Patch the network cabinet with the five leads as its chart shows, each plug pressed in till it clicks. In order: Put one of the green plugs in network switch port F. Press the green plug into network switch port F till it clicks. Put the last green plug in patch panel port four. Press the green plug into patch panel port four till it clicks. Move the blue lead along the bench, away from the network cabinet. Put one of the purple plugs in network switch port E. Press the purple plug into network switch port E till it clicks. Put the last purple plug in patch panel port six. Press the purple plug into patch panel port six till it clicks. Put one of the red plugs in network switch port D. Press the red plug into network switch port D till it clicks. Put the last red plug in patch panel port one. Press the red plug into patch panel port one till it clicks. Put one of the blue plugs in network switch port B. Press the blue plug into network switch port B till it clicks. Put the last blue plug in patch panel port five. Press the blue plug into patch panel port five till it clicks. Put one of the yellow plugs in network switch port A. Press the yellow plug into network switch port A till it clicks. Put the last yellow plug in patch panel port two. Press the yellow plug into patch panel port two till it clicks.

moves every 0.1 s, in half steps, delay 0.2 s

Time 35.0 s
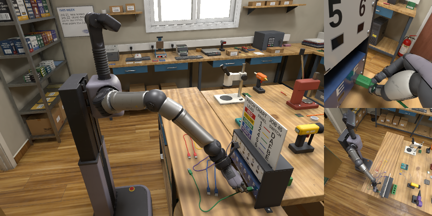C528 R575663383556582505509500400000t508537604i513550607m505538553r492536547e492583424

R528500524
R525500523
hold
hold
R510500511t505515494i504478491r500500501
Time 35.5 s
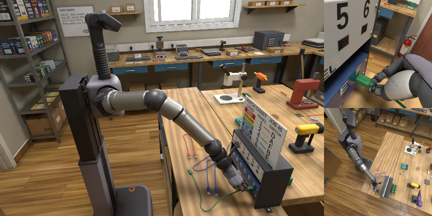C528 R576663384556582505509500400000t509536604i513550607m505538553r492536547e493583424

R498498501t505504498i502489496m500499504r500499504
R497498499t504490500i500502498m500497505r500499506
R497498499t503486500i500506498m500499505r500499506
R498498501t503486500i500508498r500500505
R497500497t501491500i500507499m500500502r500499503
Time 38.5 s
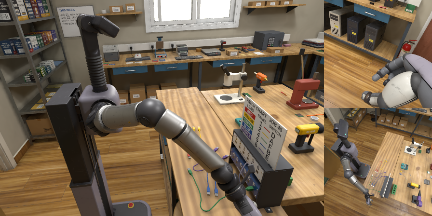C528 R574654343557582507511501401013t513522604i513557606m505537562r492534555e489572383

hold
hold
hold
hold
hold
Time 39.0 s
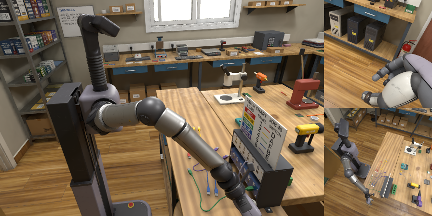C528 R574654344557582507511500401013t513522604i513557606m505537562r492534555e489572383

hold
hold
R488486507500494500500
R476474515500488500500
R462474531500476500500
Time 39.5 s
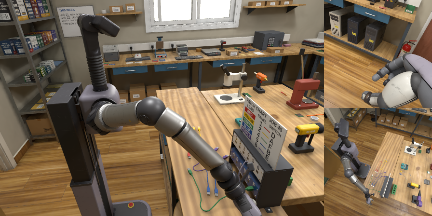C528 R574654345557582507511500401013t513522604i513557606m505537562r492534555e489572383

R453484545500464500500
R446504562500450500500
R446516578500440500500
R446526590500432500500
R445530599499430498500
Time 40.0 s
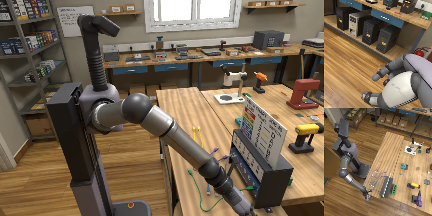C528 R565651353554582519534500406013t513522604i513557606m505537562r492534555e480566377

R443532604499428498500
R441534607500428500500
R440532609500428500500
R440532609500430500500
R441528607502430499500
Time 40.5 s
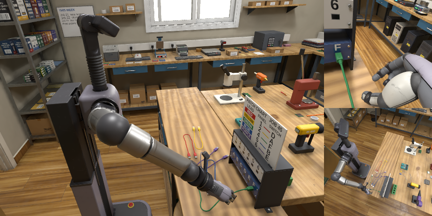C528 R553658375538582543575500434013t513522604i513557606m505537562r492534555e464573361

R443526604500430500500
R443524600500430500500
R445524595500430500500
R450524589501432502500
R455524581501438502500
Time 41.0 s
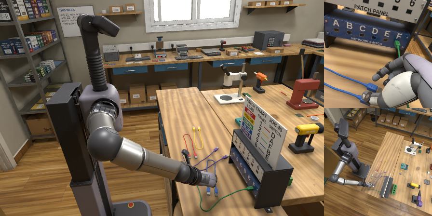C528 R541664397512582556598499480013t513522604i513557606m505537562r492534555e459581356

R461526572501446502500
R465530562500454500500
R473534548502466499500
R482534537502478499500
R489524521
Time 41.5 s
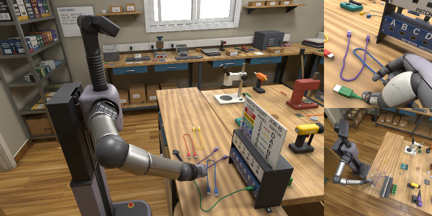C528 R531670413488582556598500522013t513522604i513557606m505537562r492534555e462588356

R493510511500496500500
hold
R499498503
hold
R501500502
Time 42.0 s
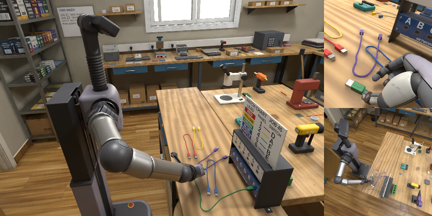C528 R529673416484582555596500529013t513522604i513557606m505537562r492534555e464592356

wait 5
R501500502
hold
hold
hold
R497506514500498500500
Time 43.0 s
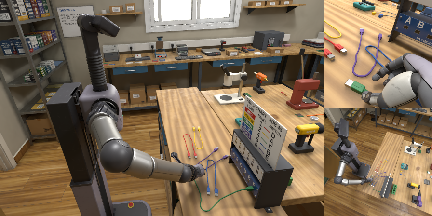C528 R529674416484582555596500528013t513522604i513557606m505537562r492534555e465592356

R493516526
R491524529
R492526524
R495524515
R496520508
R499514503
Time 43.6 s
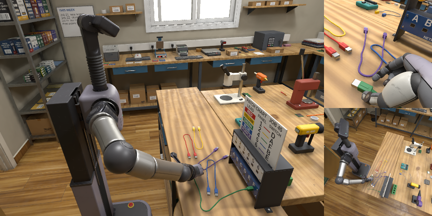C528 R528677420483582555596500529013t513522604i513557606m505537562r492534555e467595357

hold
Rt499501500
Ri499499500
hold
hold
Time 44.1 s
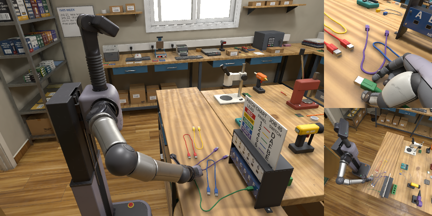C528 R528679421483582555596500529013t513521604i513557606m505537562r492534555e468597357

Rt499505500i500494500
hold
Ri500493500
Rt499504500i500492499
Rt499504500i500491499
Rt500504500i501491499
Rt500503499i501494498
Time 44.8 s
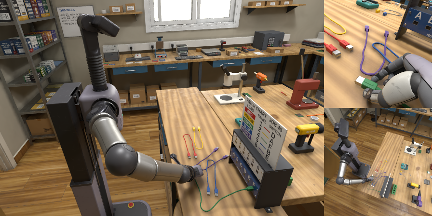C528 R529679421484582555596499529005t513526605i513552606m505537562r492534555e467597357

Rt500510496i502487494m500500498r500500499
Rt501518493i503480491m500500497r500500497
Rt501520492i504480491
Rt501519493m500500497
Rm500500497r500500498
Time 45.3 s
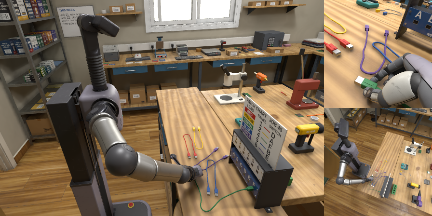C528 R528680421483582555596500529002t514528604i516549606m505537560r492534553e467597357

Rt501518493r500500498
hold
Rm500500497r500500498
hold
R500500500
R502484499498506501500m500500498r500501498
R507464495498514501500
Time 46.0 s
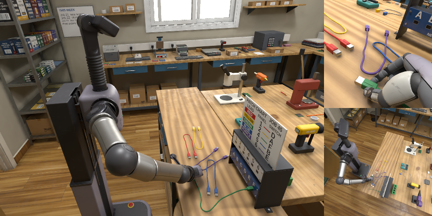C528 R528680421483582555596499529002t514528604i513548605m505537555r492534550e468597357

R517446489500528500500t501516494i503484493m500501498
R524442485500542500500t500510497i502490496r500501499
R534446481500554500500t500508498i501492498
R537452478498560501500i501491497r500501499
R540456477498564501500
